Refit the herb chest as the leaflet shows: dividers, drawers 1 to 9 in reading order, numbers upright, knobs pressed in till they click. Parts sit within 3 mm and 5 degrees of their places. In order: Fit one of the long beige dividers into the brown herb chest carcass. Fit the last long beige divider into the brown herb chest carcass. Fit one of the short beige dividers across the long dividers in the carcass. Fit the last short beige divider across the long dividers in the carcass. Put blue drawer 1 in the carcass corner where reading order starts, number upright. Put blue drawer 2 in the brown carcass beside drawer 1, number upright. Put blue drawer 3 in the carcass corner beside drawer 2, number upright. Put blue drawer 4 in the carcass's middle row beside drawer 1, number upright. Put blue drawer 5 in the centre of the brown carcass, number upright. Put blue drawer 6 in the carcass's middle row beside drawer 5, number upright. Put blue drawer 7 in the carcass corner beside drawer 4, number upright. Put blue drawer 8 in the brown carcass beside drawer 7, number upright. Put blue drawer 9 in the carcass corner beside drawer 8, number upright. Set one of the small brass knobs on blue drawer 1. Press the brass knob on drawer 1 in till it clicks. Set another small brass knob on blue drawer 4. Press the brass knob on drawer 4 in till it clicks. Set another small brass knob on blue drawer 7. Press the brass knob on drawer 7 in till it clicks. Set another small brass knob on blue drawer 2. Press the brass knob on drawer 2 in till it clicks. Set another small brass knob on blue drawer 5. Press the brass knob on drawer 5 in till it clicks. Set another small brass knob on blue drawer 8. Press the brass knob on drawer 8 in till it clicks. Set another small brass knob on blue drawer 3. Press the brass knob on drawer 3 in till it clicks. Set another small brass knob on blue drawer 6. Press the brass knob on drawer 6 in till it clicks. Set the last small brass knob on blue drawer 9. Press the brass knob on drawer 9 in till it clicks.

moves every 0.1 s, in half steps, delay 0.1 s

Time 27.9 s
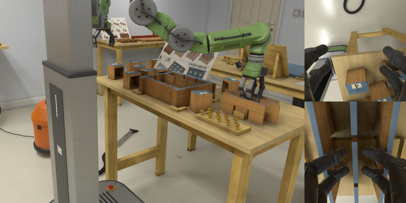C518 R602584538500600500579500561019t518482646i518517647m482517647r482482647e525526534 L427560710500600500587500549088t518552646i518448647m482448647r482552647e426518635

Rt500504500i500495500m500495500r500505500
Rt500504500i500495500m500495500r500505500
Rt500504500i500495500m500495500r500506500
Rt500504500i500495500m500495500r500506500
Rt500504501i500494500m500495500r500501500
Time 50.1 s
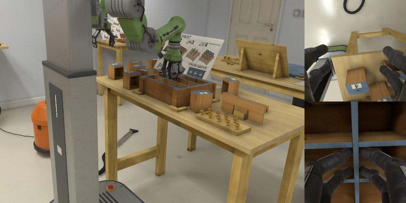C518 R526584604498600502439497579006t518490646i518512647m482513646r482490646e489529536 L427561710500600500587500549088t518552646i518448647m482448647r482552647e426518635

R499500497t500493500i500506500m500507500r500492500
Ri500504500m500504500r500494500
Rm500501500
R499496497
R499486497
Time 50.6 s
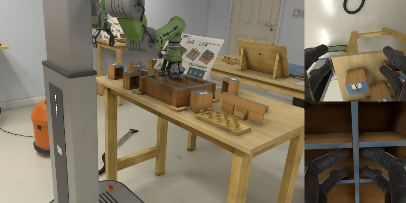C518 R526584604498600502439497579019t518483646i518518647m482518646r482483646e489530536 L427561710500600500587500549088t518552646i518448647m482448647r482552647e426518635

R499472497
R499448497
R507430497500502500500t500497500i500503499m500503500r500497500
R538440497500512500500i500503499
R574462494497524501500i500502500
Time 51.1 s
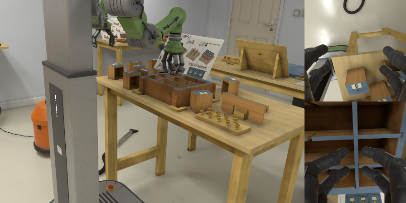C518 R527572604498600502440497580021t518481646i518519646m482519646r482482646e490526537 L427561710500600500587500549088t518552646i518448647m482448647r482552647e426518635

R595484494497530501500
R604498492500534500500
R607506487501536498500
R605506476499538497500e548494525
R597506459499542497500e543494512
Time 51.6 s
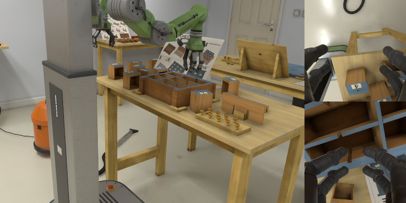C518 R553570602498600502467497594024t518480646i518520647m482520646r482480646e500524546 L427561710500600500587500549088t518552646i518448647m482448647r482552647e426518635

R588506443499546497500
R575508427499548497500
R562508414499548497500
R547508404499546497500
R539508398498544499500
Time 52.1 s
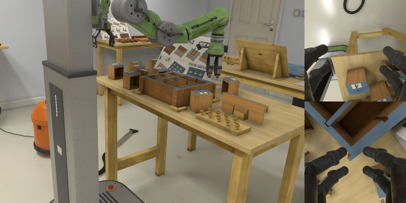C518 R573572587499600502504498600024t518480646i518520647m482520646r482480646e509524545 L427561710500600500587500549088t518552646i518448647m482448647r482552647e426518635

R534508398498544499500
R531506398498544499500
R531506398498544499500
R534508398497546501500
R534508398497544501500
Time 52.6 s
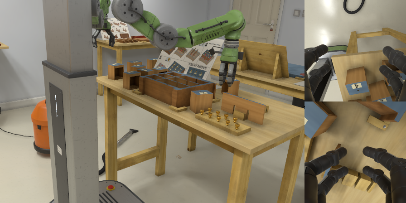C518 R583574557500600502548498588024t518480646i518520647m482520646r482480646e509526538 L427560710500600500587500549088t518552646i518448647m482448647r482552647e426518635

R533506400496544499500e519496479
R530508407498540499500e520496480
R528506418498536499500e522496481
R518504440498526499500
R510500463498516499500
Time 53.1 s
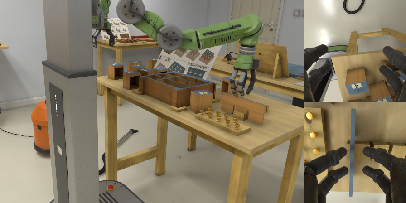C518 R591576535500600501575499566024t518480646i518520647m482520646r482480646e515526532 L427560710500600500587500549088t518552646i518448647m482448647r482552647e426518635

R504498483
R501498496
hold
hold
hold
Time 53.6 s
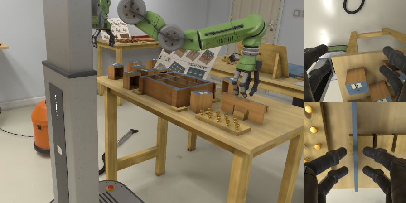C518 R593576530500600500579500561024t518480646i518520647m482520646r482480646e516525531 L427560710500600500587500549088t518552646i518448647m482448647r482552647e426518635

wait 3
R497506501
R497516501499502502500
R497524501
R499528502
R500526500
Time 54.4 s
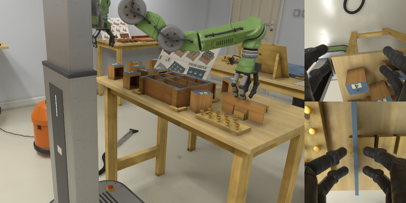C518 R592580530499600500580501560024t518480646i518520647m482520646r482480646e516526531 L427560710500600500587500549088t518552646i518448647m482448647r482552647e426518635

R498520499t500502500i500497500m500498500r500502500
R497510498t500504500i500495500m500496500r500504500
Rt500504500i500495500
Rt500504500i500495500m500496500r500504500
Rt500504500i500495500m500496500r500504500
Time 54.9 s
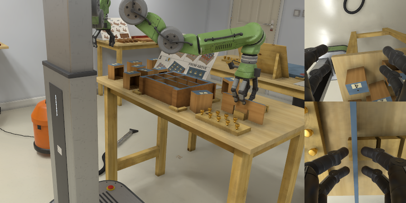C518 R593584531499600500580501560018t518482646i518517647m482518646r482482646e516528531 L427560710500600500587500549088t518552646i518448647m482448647r482552647e426518635

Rt500504500i500495500m500496500r500504500
Rt500504500i500495500m500496500r500504500
Rt500504500i500495500m500496500r500504500
Rt500504500i500495500m500496500r500504500
Rt500499500i500500499m500496500r500504500
